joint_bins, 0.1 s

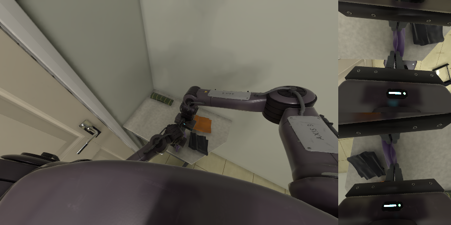R joints 79 16 -110 85 -66 1 1, 416 -27 902, -15 6 -99, 37 93 0, 3. L joints -6 12 -44 113 -3 -89 26, 347 0 901, 19 -8 -98, -38 -93 0, 3. Torso joints 859. Base. Head 9 57. Camera 124 10 1557, 53 8 -84, 15 -99 0

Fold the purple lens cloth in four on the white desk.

126 122 128 121 128 129 127 6 124 127 135 128 126 130 123 11 128 128 128 128 128 128
